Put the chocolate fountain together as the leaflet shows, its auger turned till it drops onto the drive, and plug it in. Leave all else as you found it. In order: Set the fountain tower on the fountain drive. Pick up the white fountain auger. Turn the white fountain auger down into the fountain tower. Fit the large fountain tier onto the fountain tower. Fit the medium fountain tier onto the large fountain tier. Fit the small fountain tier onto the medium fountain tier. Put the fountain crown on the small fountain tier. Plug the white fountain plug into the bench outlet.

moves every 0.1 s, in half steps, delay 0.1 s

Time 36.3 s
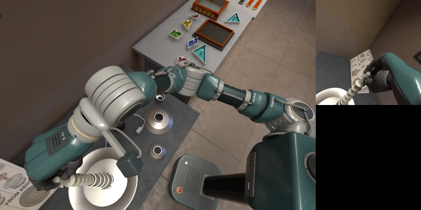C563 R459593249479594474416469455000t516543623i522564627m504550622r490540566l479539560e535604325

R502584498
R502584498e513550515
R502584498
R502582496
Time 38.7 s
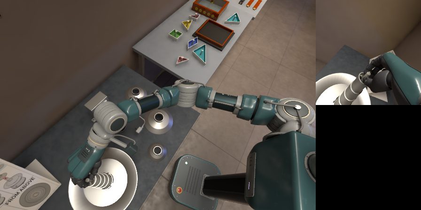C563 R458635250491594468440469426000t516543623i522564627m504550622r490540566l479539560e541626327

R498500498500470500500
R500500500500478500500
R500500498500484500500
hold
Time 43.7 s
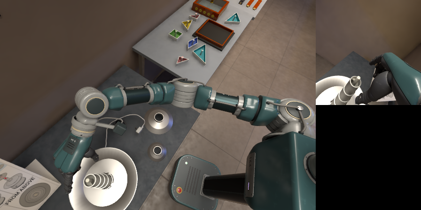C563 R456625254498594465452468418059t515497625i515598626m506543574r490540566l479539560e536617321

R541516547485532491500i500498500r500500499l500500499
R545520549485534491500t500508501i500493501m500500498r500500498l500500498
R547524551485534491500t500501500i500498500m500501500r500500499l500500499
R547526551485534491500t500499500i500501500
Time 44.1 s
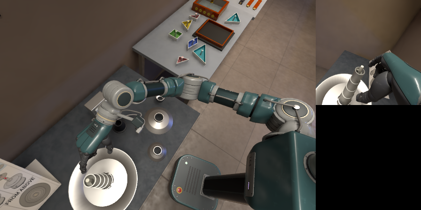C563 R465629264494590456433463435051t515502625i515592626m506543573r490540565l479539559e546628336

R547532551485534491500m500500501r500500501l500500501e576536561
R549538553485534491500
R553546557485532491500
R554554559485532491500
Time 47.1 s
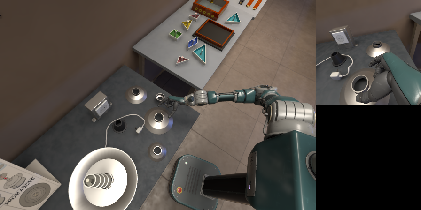C563 R528700343442565450435500576054t515499625i515594626m506544574r490540566l478539560e653653344

R498498498
hold
hold
R491516487
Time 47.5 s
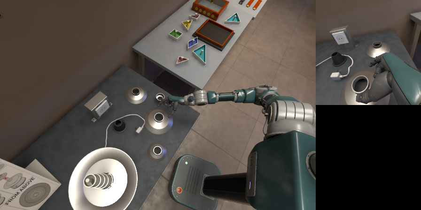C563 R528700343442565450435500576054t515499625i515594626m506544574r490540566l478539560e653653344

R479532479
R476544474498500502500
R477544477
R483538481
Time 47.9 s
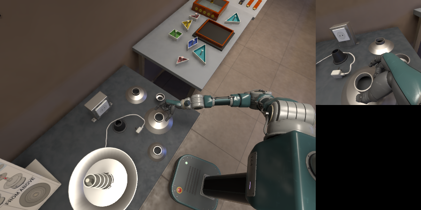C563 R523709339442564450435500576054t515499625i515594626m506544574r490540566l478539560e648661340

R491528487
R496516494
R500506498
hold
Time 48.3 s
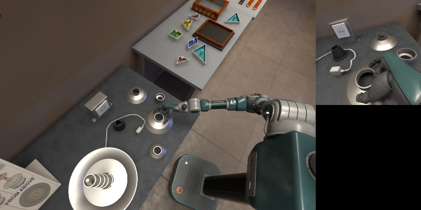C563 R521713337442564450435500576054t515499625i515594626m506544574r490540566l478539560e646663338

hold
R500498498t500500499i500499499
Rt500503499i500497499
Ri500497500
Rt500506500i500494500
Rt500507500i500494500
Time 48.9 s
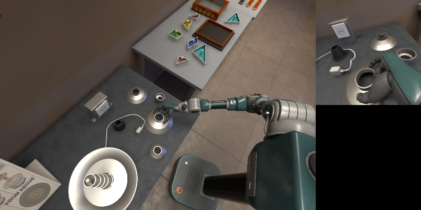C563 R522713337442564450435500576050t516502624i515591625m506543574r490540566l478539560e646663338

hold
Rt500505500i500495500
Rt500505500i500494500
Rt500505500i500494500
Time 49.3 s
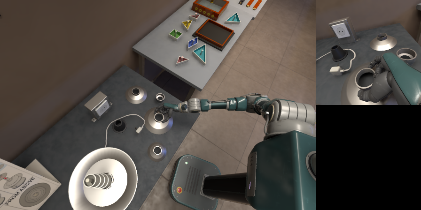C563 R522713337442564450435500576040t516509624i515584625m506543574r490540566l478539560e646663338

Rt500505500i500495500
Rt500502500i500497500
Rt500508500i500491500m500500498r500500498l501500498
Rt501515499i501484499m500500497r500500497
Rt501517498i502482498l501500497
R500496498t501518498i502481497m500500497r500500497
R500484498t501519498m500500497r500500497l501500497
R500468498m500500497
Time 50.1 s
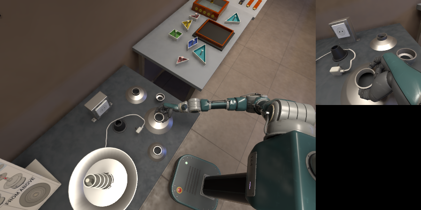C563 R522712337442564450435500576035t515512624i516580626m506544571r490540563l479539557e646663338

R502454498i501482497m500500497r500500497l500500498
R502446496m500500497l500500498
R500454498
R500466498t503519497m501500497r500501498l500501498
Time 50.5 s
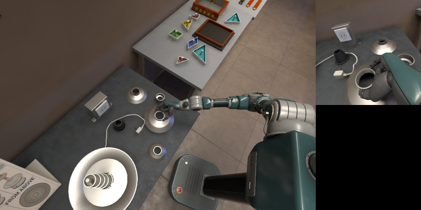C563 R522704337442564450435500576035t514512625i515580625m506544567r490540560l479539554e648662339

R500482498
hold
Rm500501498r500501498l500501499
hold
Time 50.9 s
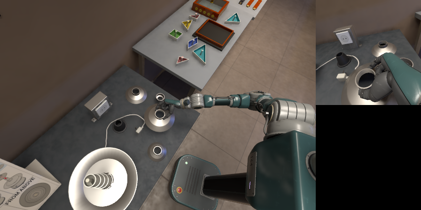C563 R522700337442564450435500576035t515512624i515580625m507544564r490541558l479540552e648661340

R498494496
R487480489498498500500t501519497r499502499l500501499
R473460480494496502500
R458440471490496503500
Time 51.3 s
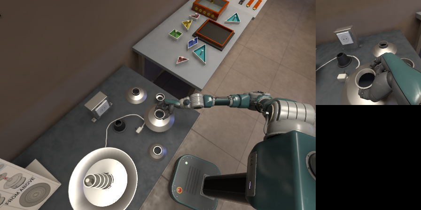C563 R521699337442563449434501576035t515512624i515580625m507545563r490542556l478541551e647661340

R446426465488494505500e450504525
R438416458488492505500e440506526
R439414456488492505500e435506522
R441414454488492505500
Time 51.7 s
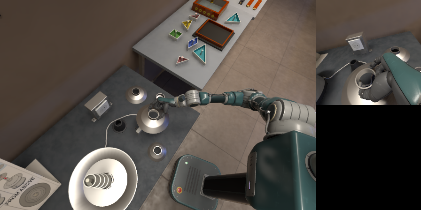C563 R510684329443557442431505572035t515512624i515580625m507545563r490543556l478542551e637662344

R443416452490490503500
R443416446490488503500
R445416445492488504500
R447416443494488504500
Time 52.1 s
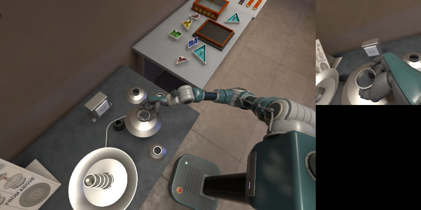C563 R497666319446550433426509567035t514512624i515580625m507545563r490543556l478542551e621664347

R450416441496486504500
R450418437496484504500
R452418435496482504500
R454418433498482504500
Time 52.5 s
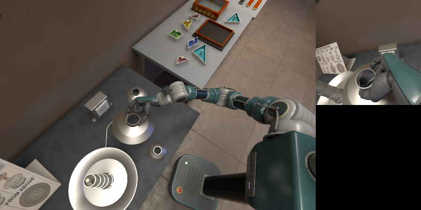C563 R486648306452546426419509558035t514512624i515580625m507545563r490543556l478542551e601664346

R454420431500482504500
R454422429500482502500
R454426427502482502500
R455432419504482502500
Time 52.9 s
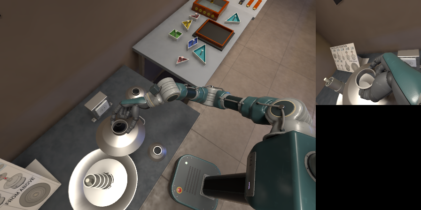C563 R476632292462545419412508547035t514512624i515580625m507545563r490543556l478542551e580658343

R453442411508480502500
R454454403514478503500
R454466399518478503500
R454476395520478503500e424434465
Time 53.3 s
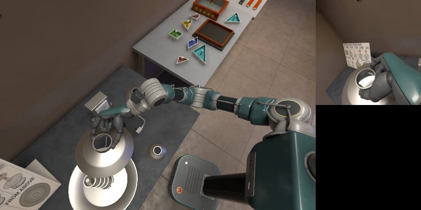C563 R466620273473550417406504533035t514512624i515580625m507545563r490543556l478542551e560649335

R458486397520480501500e432428470
R467508418518484501500e454454469
R477534443512490503500e476488468
R488552471506494502500
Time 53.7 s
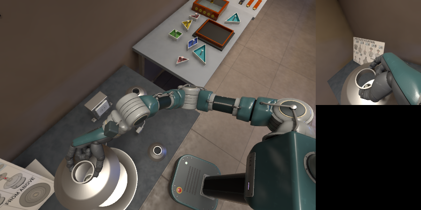C563 R457619251486562423402499518035t514512624i515580625m507545563r490543556l478542551e545637326

R499556490502498500500
R502550498
R504542500
R502524498
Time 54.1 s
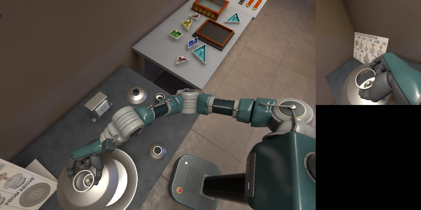C563 R456629249487563423401499516035t514512624i515580625m507545563r490543556l478542551e547641325

hold
hold
R502498498
hold
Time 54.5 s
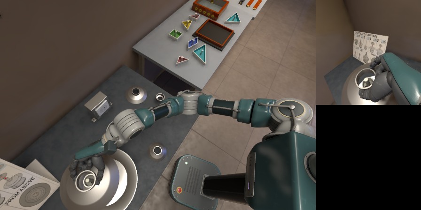C563 R456633249487563423401499516035t514512624i515580625m507545563r490543556l478542551e548643325

hold
hold
hold
hold
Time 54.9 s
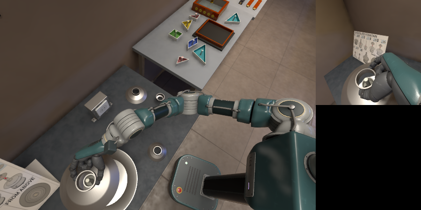C563 R456633249487563423401499516035t514512624i515580625m507545563r490543556l478542551e548643325

R506506498
R508516498502500498500
R506522496
R502522496
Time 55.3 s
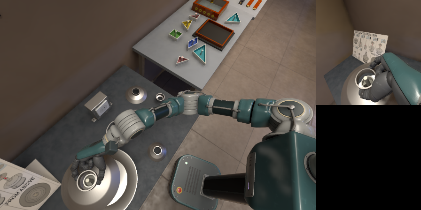C563 R457634249487563424401499516035t514512624i515580625m507545563r490543556l478542551e548644325

R502532498
R502544498
R502554498
R502554498
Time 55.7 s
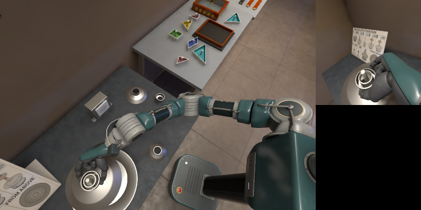C563 R457642249487564424401500516035t514512624i515580625m507545563r490543556l478542551e551647325

R502556498t503519498
R502554498
R502554498
R502554498e514516499
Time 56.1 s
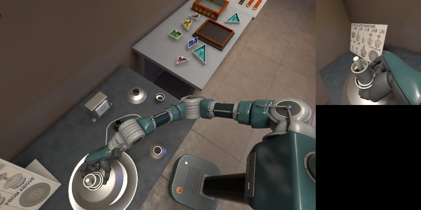C563 R457654249487564424401500516035t515512624i515580625m507545563r490543556l478542551e554652324

R502554498e512514497
R502554498e512516495
R502548498e510514493
R502540498e508512494
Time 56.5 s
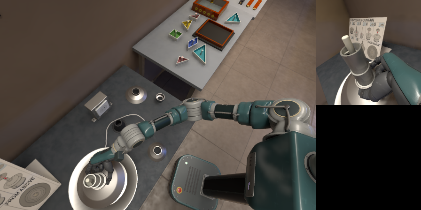C563 R457666249487564424401500516035t515512624i515580625m507545563r490543556l478542551e558656323

R500528498
R502520498
R502508498
hold
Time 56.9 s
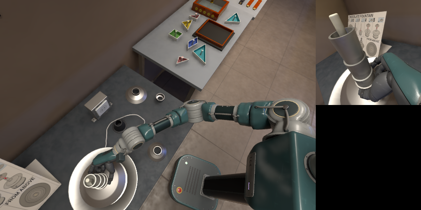C563 R457673249487563424401499516035t515512624i515580625m507545563r490543556l478542551e559658322

hold
R502502498t500514498i501486498
R502502500t500505500i500495500
R502502502t500499500i500501500
R502502502t500499500i500501500
R502502502t500498500i500502500
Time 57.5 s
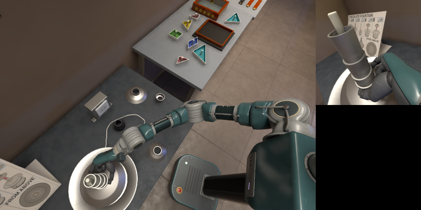C563 R457673250487563424401499516037t516511624i515581626m507545563r490543556l478542551e560659323

Rt499498500i500502500
Rt499495500i500506500m500500502r500499501l500499501
Rt499491500i500510500m500499506r500499502
Rt499493500r500498506l501498505
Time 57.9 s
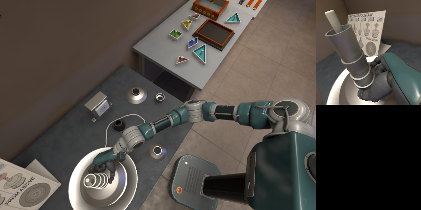C563 R457673250487564424401500516041t516508625i515584626m507545563r490543556l478542551e560659323

Rm500500506r500499504l501499503
R502496502m500500506r500497505l501499506
R505488518r500498503
R510480541r500499503l500499504
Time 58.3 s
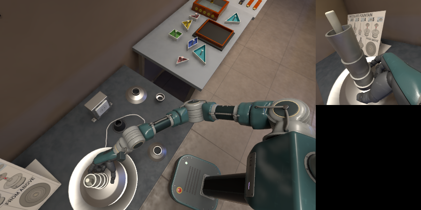C563 R457673251487564424401500516052t515501625i515592626m507544571r490540561l478540555e560659323

R514478563500504500500l500500502
R519482579500508500500r500501502
R525500590500514498500l501500501
R528516594502520498500m499500501
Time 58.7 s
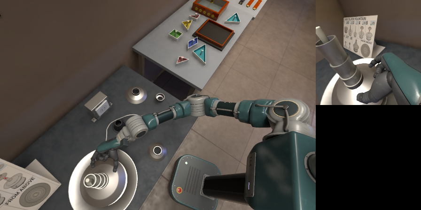C563 R460669263485564424402500519052t515501625i515592626m507544574r490539564l478539559e565657331

R530526596502522498500r500501501e561508546
R530526598500524500500e563506544
R530526598500524500500r500500501
R532526596502524498500
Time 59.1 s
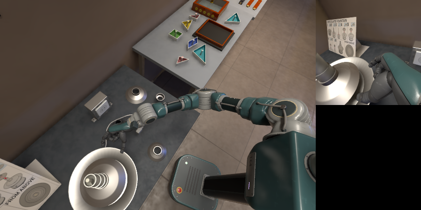C563 R466675288472564429407500537052t515501625i515592626m506544574r490540566l479539560e581660343

R530526596502524498500
R530528596502524500500
R530528598502526500500
R530526598502526498500
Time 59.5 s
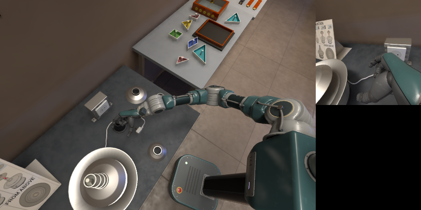C563 R471680306462565434414501551052t515501625i515592626m506544574r490540566l479539560e591660347

R530526596502524498500
R530526596502524498500e547492519
R530526598502524500500
R530526598502526500500
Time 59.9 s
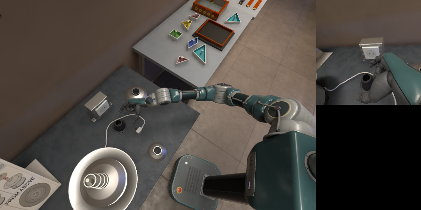C563 R477686331450566444426501567052t515501625i515592626m506544574r490540566l479539560e604660351

R530526596502526498500
R528526594502524498500
R528526596502524500500
R530526598502526500500
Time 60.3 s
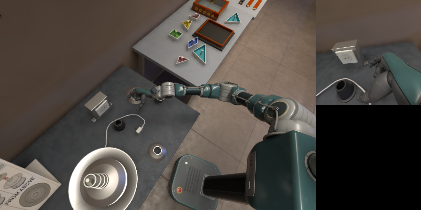C563 R483692353441567455439501580052t515501625i515592626m506544574r490540566l479539560e611660352

R530524596502526498500e516496503
R528524594502524498500
R526524592502524500500
R525522582502522500500
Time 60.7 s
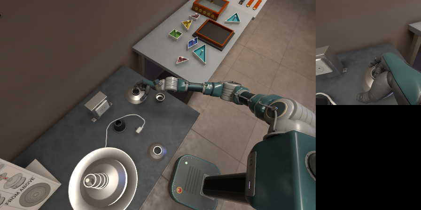C563 R488697372435568465453500588052t515501625i515592626m506544574r490540566l479539560e613659352

R520516559502516500500
R514508539500510498500
R507504516500506498500
hold
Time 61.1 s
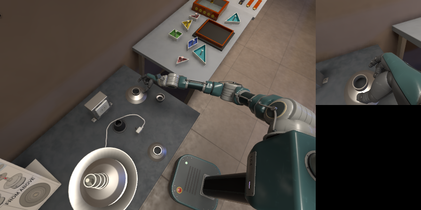C563 R492701386432568473464500593052t515501625i515593626m506544574r490540566l479539560e614660352

R500500496
hold
R496502496
R483514491
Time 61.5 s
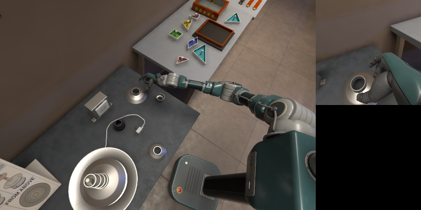C563 R492701387432568474465500594052t515501625i515593626m506544574r490540566l479539560e613660352

R469530484
R465540482
R467542484
R479536489
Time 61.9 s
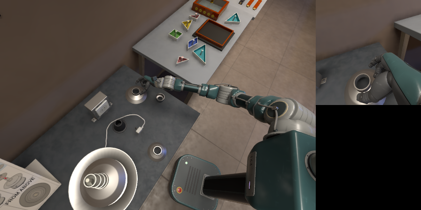C563 R486707385432568474465500594052t515501625i515593626m506544574r490540566l479539560e607663348

R489528491
R496514496
hold
hold
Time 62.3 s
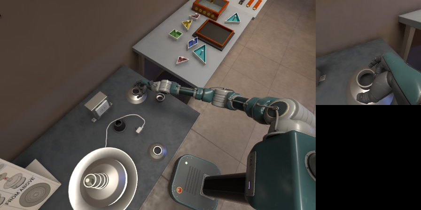C563 R483713383432568474465500594052t515501625i515593626m506544574r490540566l479539560e602665345

hold
Rt500504500i500496500
hold
Rt500504500i500496500
Rt500504500i500496500
Rt500504500i500496500
Rt500504500i500496500
Rt500504500i500496500
Rt500504500i500496500
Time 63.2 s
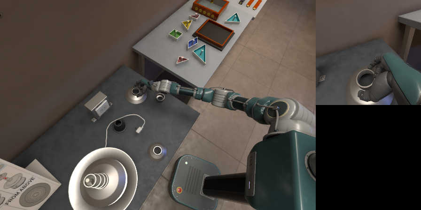C563 R483713384432568474465500594038t515510625i515583626m506544574r490540566l479539560e602665345

Ri500496500
Rt500503500i500495500
Rt500503500i500495500
Rt500503500i500495500
Rt500499500i500499500
Rt501506499i501493499m500500499r500500499l500500499
Rt501513499i501487498m501500497r500500497l500500497
Rt501518498i501483497
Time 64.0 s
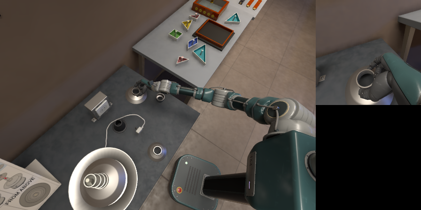C563 R483713384432568474465500594033t515513624i515577625m506544574r490540566l479539559e602665345

R502488496m500500497r500500497
R502474496t501519497i502482497m500500497r500500497l501501497
R500458498m500500497e509486517
R500448498m500500497r500500497
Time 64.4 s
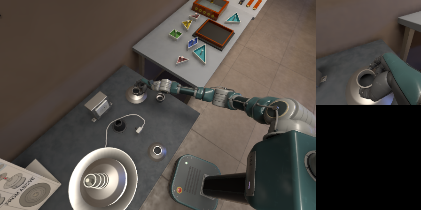C563 R483710383432568474465500594031t515514624i515577625m506544570r490540562l479540556e603665346

R500448498m500500497r500500497l500500498
R502460498
R502476498i502481496m500500497r500501497l500500498
hold
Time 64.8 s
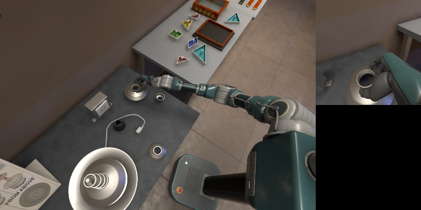C563 R483701383432568475465500594031t515515624i515577625m506544567r490540559l479540553e605662349

Rm500500497l500501498
hold
R500496496m500501498r499501499
R499488486500496502500
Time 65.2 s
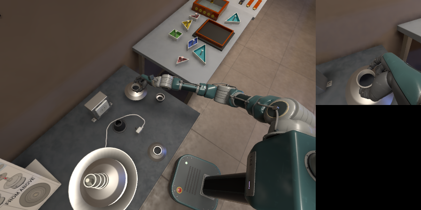C563 R483701383432568474465500594031t515515624i515577625m506544563r490541557l478541551e605662349

R496474468500490502500
R491456447502484500500r500502499l500501499
R486440429500478500500
R485432419500476500500
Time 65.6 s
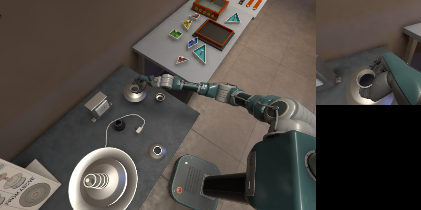C563 R482695375434568469457499590031t515515624i515577625m506545563r490542556l478542551e606661350

R485430417500474500500e496472526
R483430413500472500500e488472525
R483428415500474500500e483474521
R483428413500474500500
